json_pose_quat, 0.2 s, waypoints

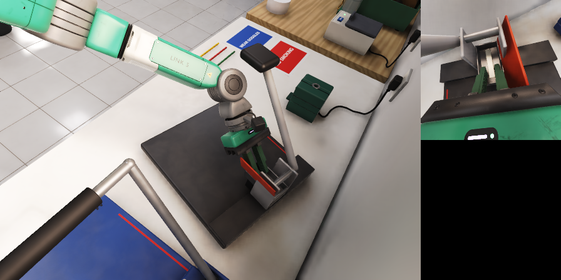R 415 -291 99, -18 -70 -69, -97 25 0, 18. Camera 6 -343 676, 56 27 -79, 57 -81 12
{"arm": {"position": [0.415, -0.291, 0.099], "rotation": [0.314, 0.561, -0.726, 0.242], "gripper": 0.018}}

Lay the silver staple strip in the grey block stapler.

{"arm": {"position": [0.417, -0.285, 0.112], "rotation": [0.323, 0.558, -0.723, 0.249]}}
